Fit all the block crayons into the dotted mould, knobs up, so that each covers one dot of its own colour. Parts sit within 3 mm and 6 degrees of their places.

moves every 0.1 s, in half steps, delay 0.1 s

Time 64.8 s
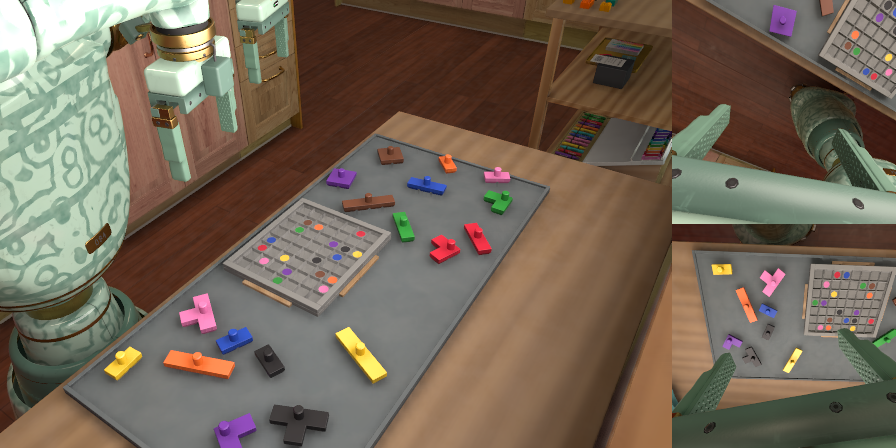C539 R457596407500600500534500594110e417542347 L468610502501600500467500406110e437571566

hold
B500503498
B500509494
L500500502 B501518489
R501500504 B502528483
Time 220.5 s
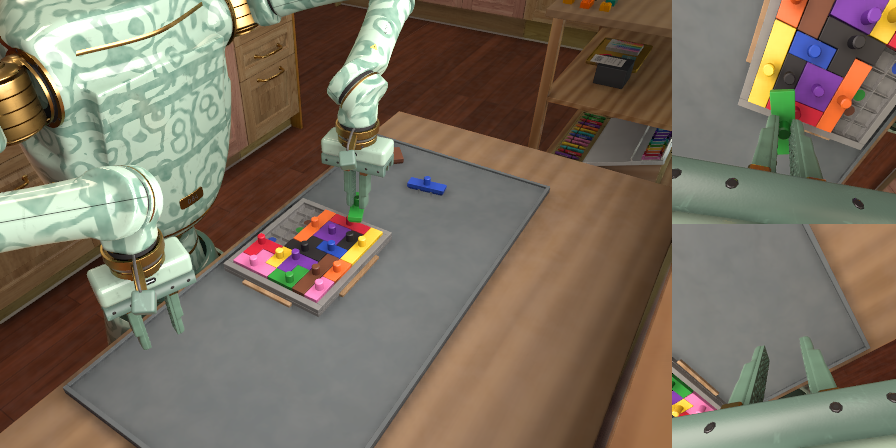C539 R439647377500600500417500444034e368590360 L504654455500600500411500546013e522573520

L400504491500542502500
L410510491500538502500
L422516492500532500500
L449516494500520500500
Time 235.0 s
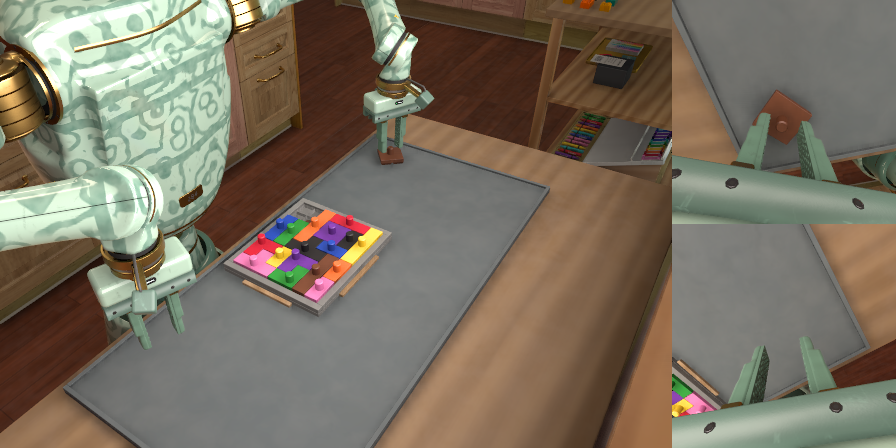C539 R439647377500600500417500444034e368589361 L526665519500600500412500453026e508589587

L498518502500500500496
L498510502
L500504500500500500497
hold
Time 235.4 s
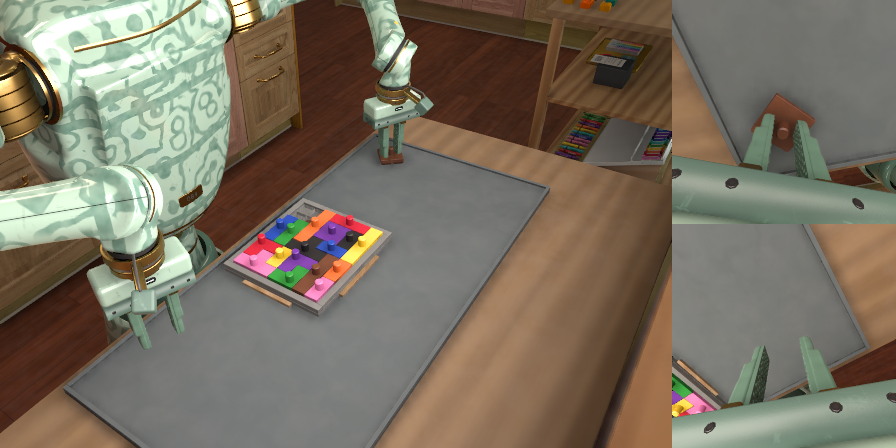C539 R439647377500600500417500444034e368589361 L526668519500600500412500453019e508590586

hold
L500504502500500500496
hold
L498504502500500500496
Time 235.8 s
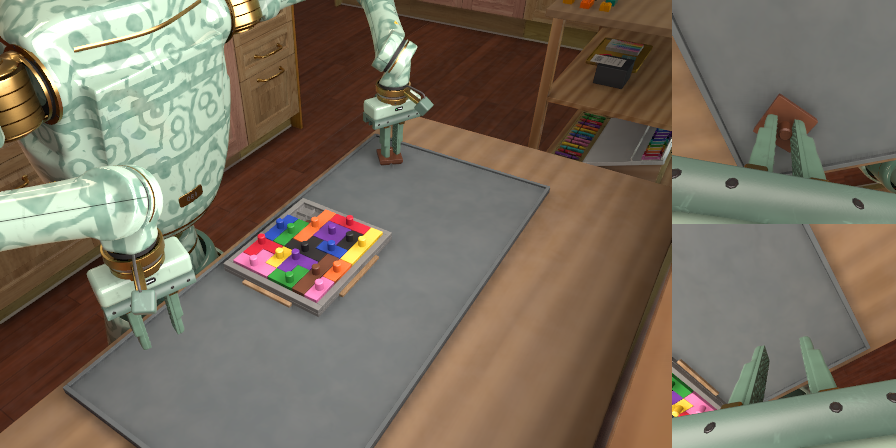C539 R439647377500600500417500444034e368589361 L526668519501600500412500453016e509590586

hold
L498504502500500502497
hold
L498504502500500502497
L498504500500500500497
L498504500500500500497
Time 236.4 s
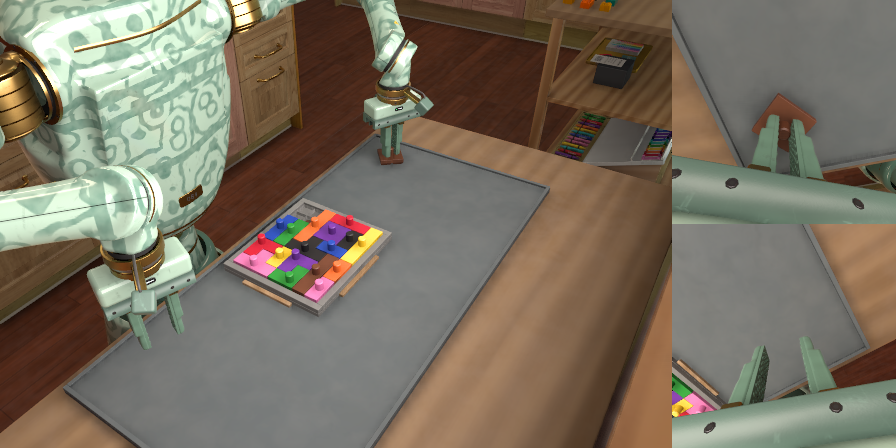C539 R439647377500600500417500444034e368589361 L526668519500600500412500453013e509590586

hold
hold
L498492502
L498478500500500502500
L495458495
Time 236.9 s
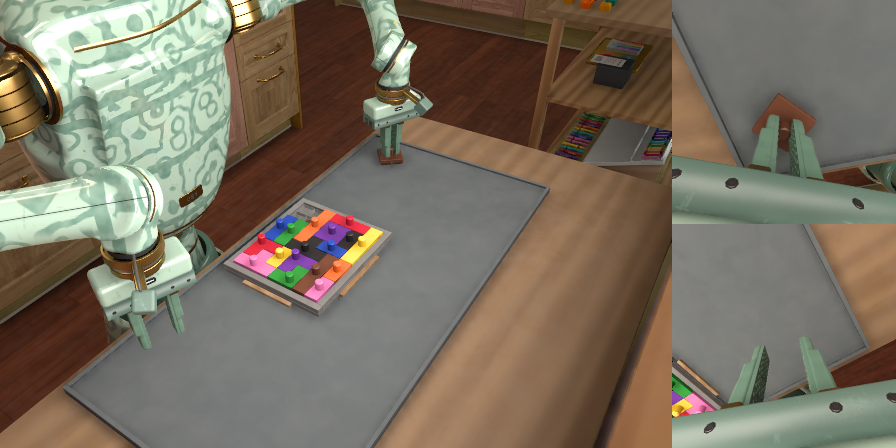C539 R439647377500600500417500444034e368589361 L526667520501600500412501453013e508590586

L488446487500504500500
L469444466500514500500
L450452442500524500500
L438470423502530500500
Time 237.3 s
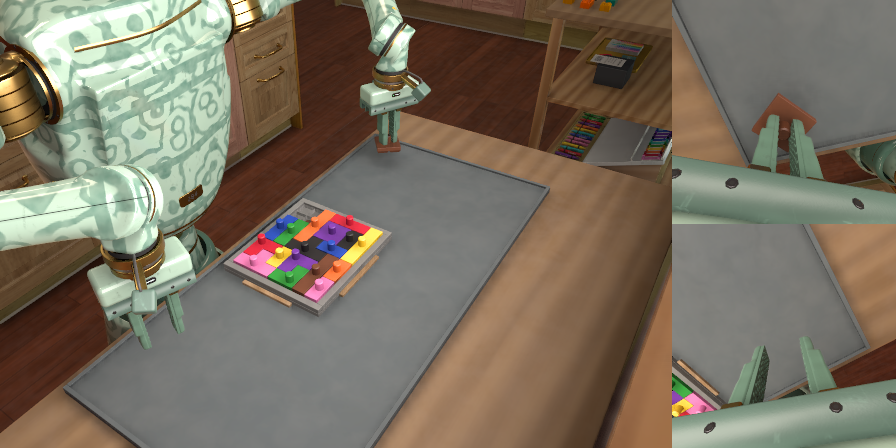C539 R439647377500600500417500444034e368589361 L523658516500600499410500456013e509588586

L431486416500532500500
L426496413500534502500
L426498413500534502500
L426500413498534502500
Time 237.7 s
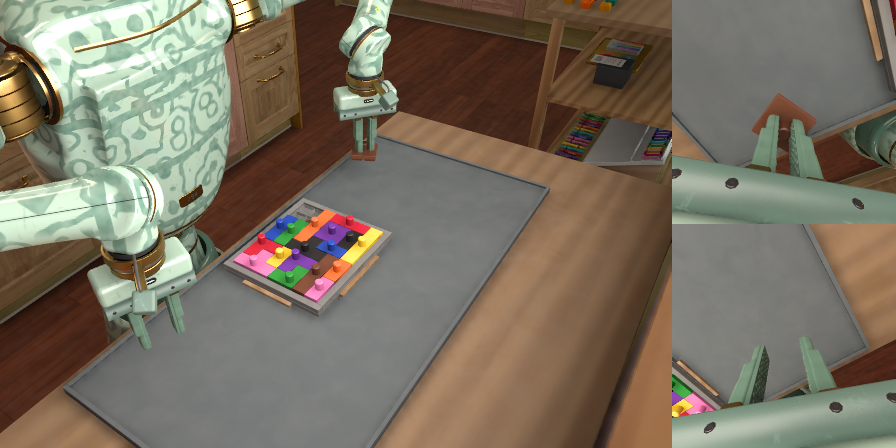C539 R439647377500600500417500444034e368589361 L510654499501600500403501478013e518582569

L428500412498534500500
L428502412498532500500
L429504414498532500500
L434510422498530502500
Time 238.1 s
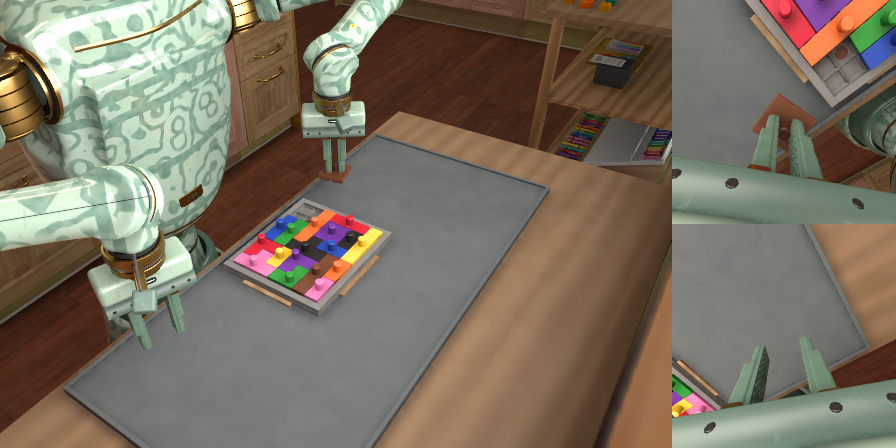C539 R439647377500600500417500444034e368589361 L495654481501600501400501501013e524579543

L445516432498526502497
L464516454498516500500
L481514476498508500500
L493508491498504500500
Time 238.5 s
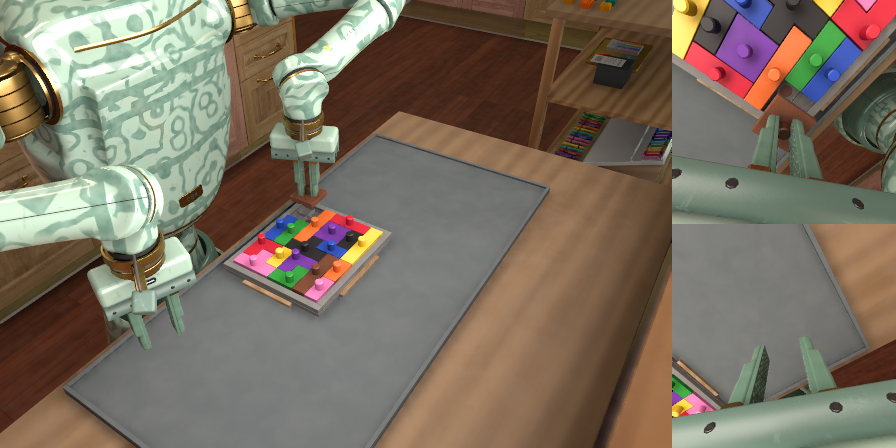C539 R439647377500600500417500444034e368589361 L483657467500600501402500519013e523580523

hold
hold
hold
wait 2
L500500502
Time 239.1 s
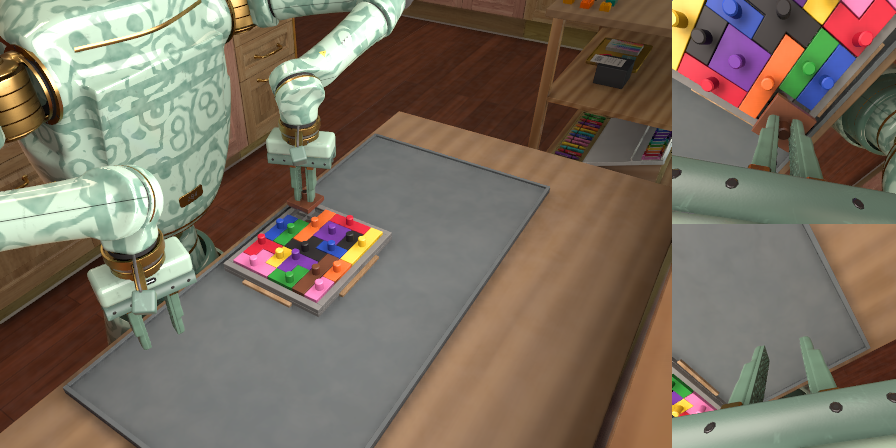C539 R439647377500600500417500444034e368589361 L482658466500600500402500521013e523581521

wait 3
L501508504
L501518506500498500500
L501524506
L499522504
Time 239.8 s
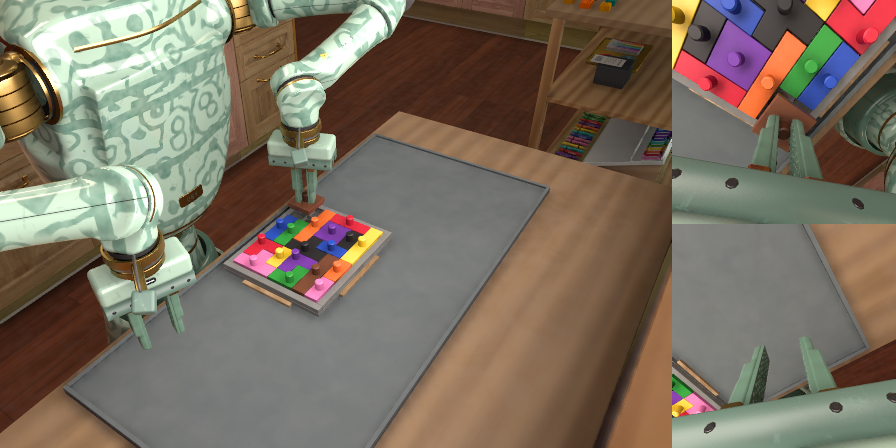C539 R439647377500600500417500444034e368589361 L483660466500600500402500520013e524582522

L498518502
L500512500
L499508496
L499508494
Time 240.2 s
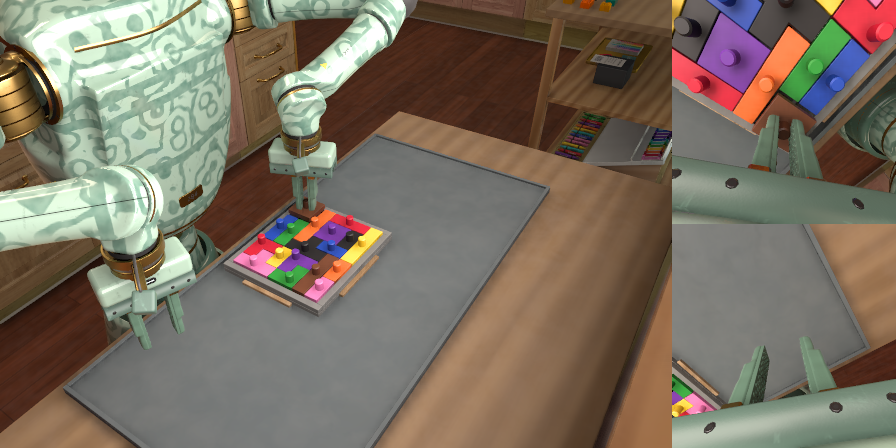C539 R439647377500600500417500444034e368589361 L483664467500600500402500520013e524585522

L500508498
L498508502
L499506504
hold
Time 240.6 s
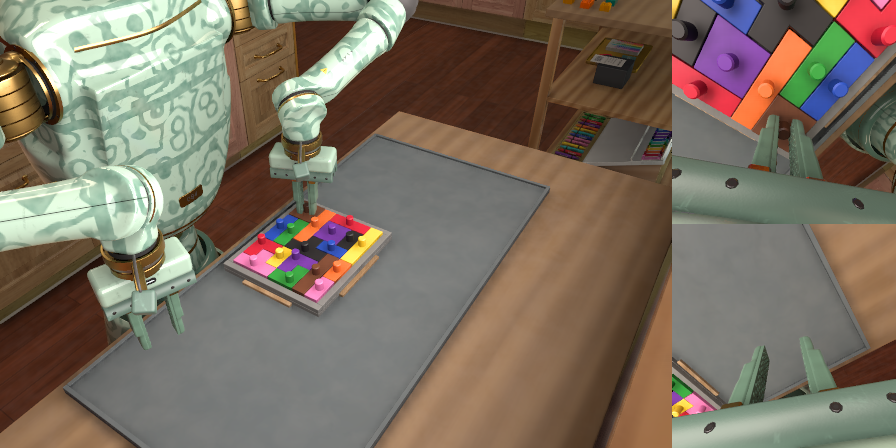C539 R439647377500600500417500444034e368589361 L483666466500600500402500520012e524587521

hold
L500500502500500500506
hold
hold
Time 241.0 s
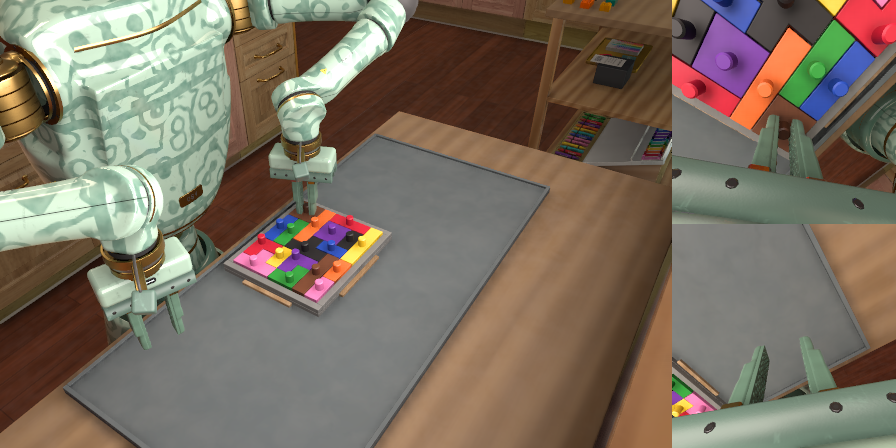C539 R439647377500600500417500444034e368589361 L482666467500600500402500520019e524587521

hold
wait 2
L500480500
L502456502
L509430505
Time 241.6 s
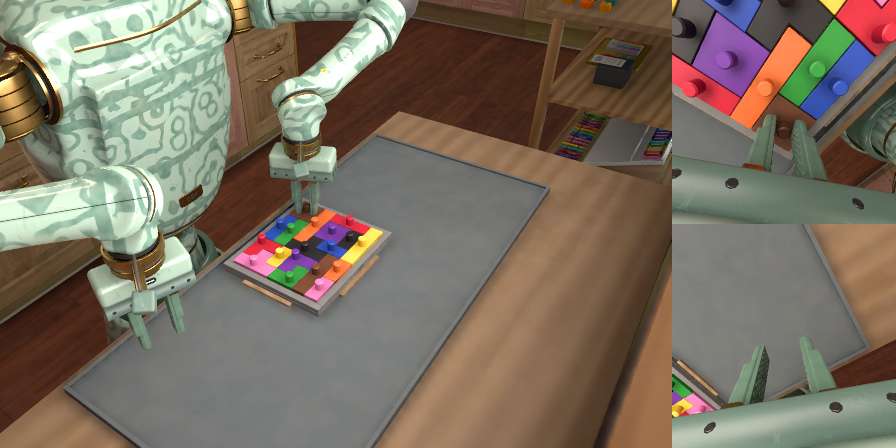C539 R439647377500600500417500444034e368589361 L483665467500600500402500520018e524586521

L520420514502500500516
L542430529
L562450543
L577474551
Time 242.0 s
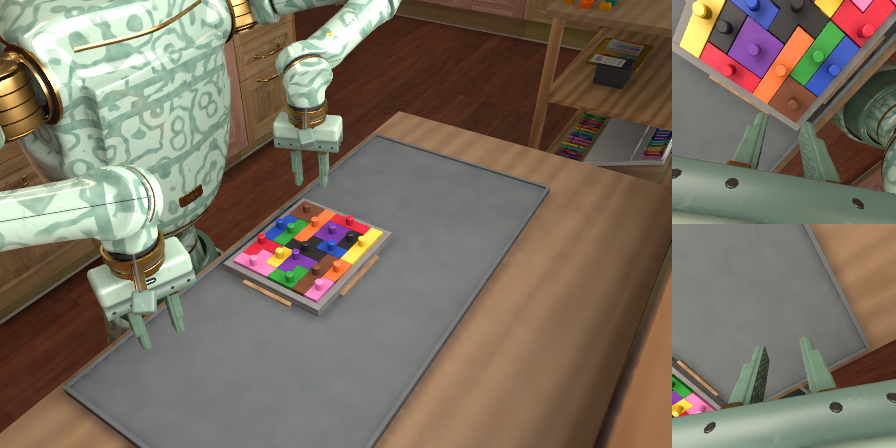C539 R439647377500600500417500444034e368589361 L487650469501600500402501520034e524576529

L581492552500500500500
L583500552
L581500552
L575500549
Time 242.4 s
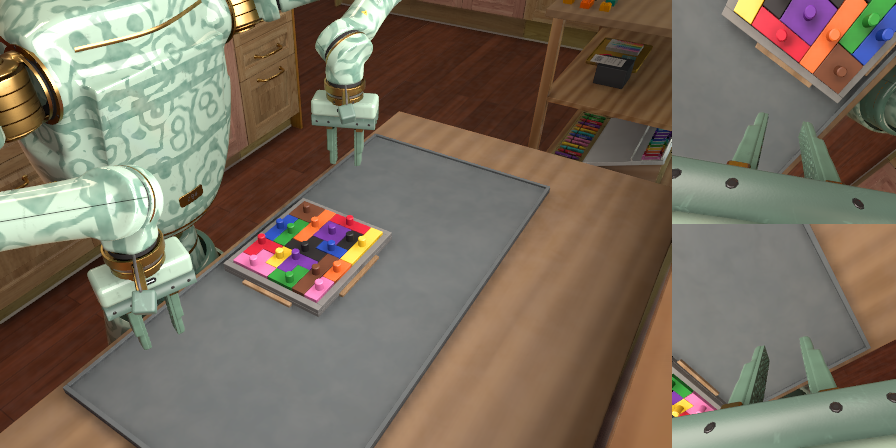C539 R439647377500600500417500444034e368589361 L504647480500600500402500520034e524577548

L562500543
L542500527
L522500513
L509500505500500500500
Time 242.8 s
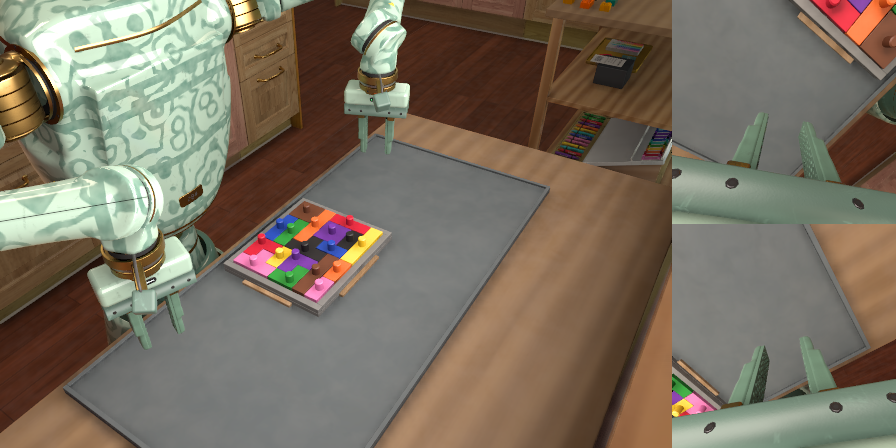C539 R439647377500600500417500444034e368589361 L517647489500600500402500520034e521580560

hold
hold
hold
hold
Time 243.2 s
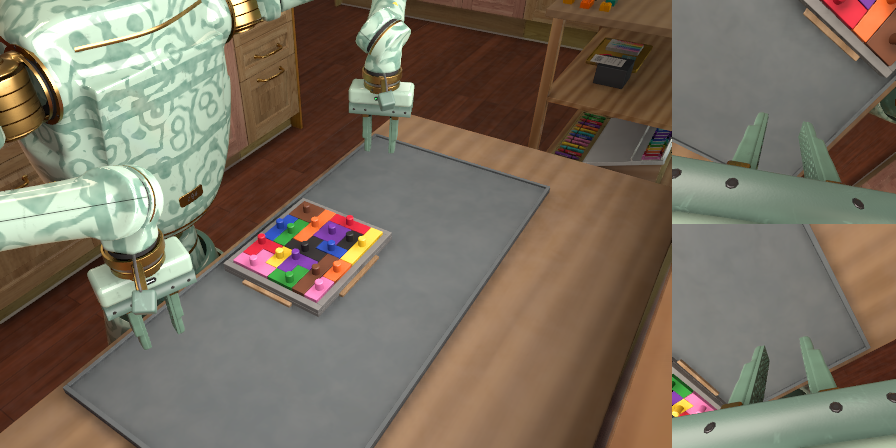C539 R439647377500600500417500444034e368589361 L518647489500600500402500520034e521580561

hold
L498500500
hold
hold
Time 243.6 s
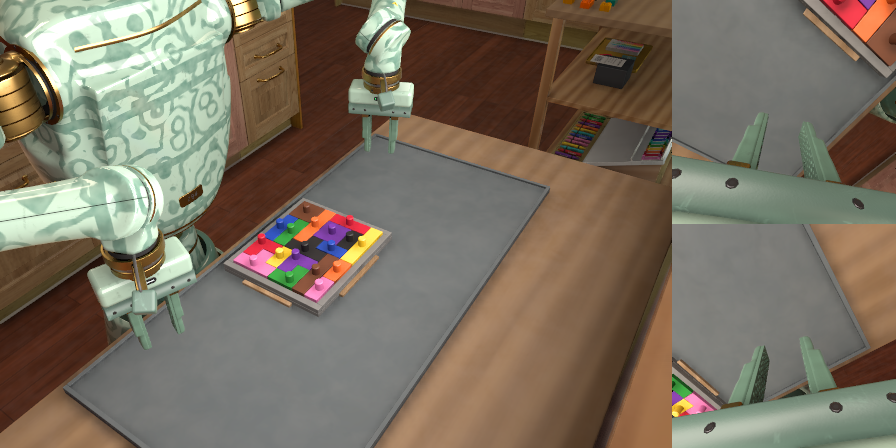C539 R439647377500600500417500444034e368589361 L518647489500600500402500520034e521580561

L498498500
hold
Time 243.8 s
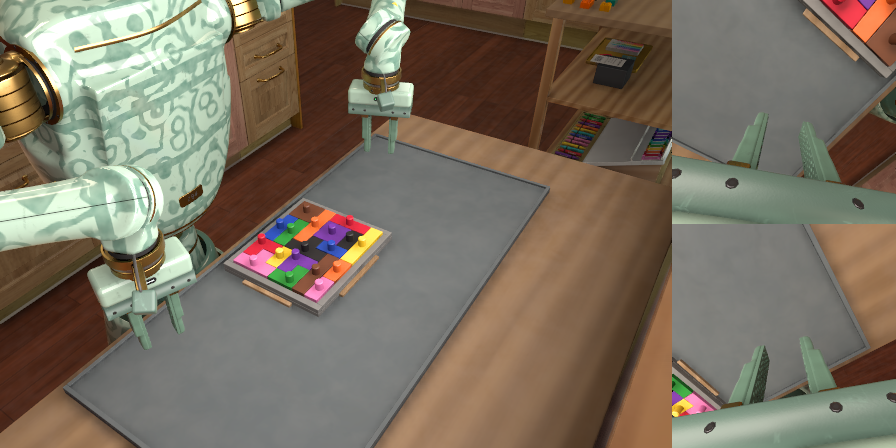C539 R439647377500600500417500444034e368589361 L518647489500600500402500520034e521580561

hold
hold
hold
hold
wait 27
done
